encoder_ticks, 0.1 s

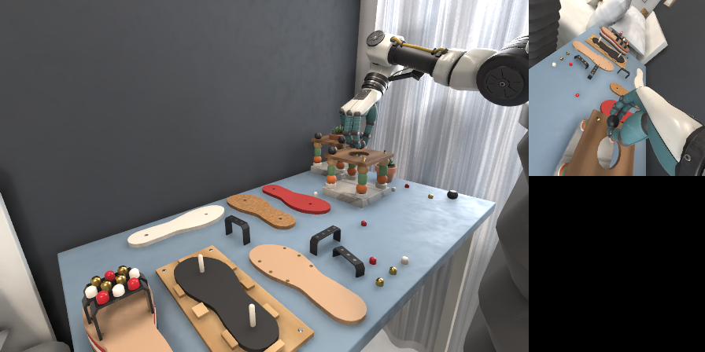R joints 36 34 68 67 -104 -81, 489 -391 175, 0 0 -100, 19 98 0, 19, tips 16 27 124, 24 62 125, 6 60 126, -10 42 56, -22 42 51. Torso joints 439. Base. Camera 135 293 346, 69 -65 -33, -69 -72 -4
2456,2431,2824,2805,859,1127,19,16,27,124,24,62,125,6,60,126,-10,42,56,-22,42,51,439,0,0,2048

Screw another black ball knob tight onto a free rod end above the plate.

2456,2430,2824,2803,859,1128,4,17,42,120,23,55,123,6,52,123,-11,42,56,-21,42,52,439,0,0,2034
